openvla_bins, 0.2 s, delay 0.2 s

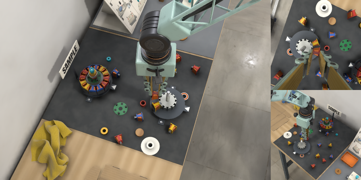R 73 -3 1134, 5 45 89, -100 -5 8, 21. Camera 1131, -5 -45 -89

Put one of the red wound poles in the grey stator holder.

129 131 132 128 128 128 18
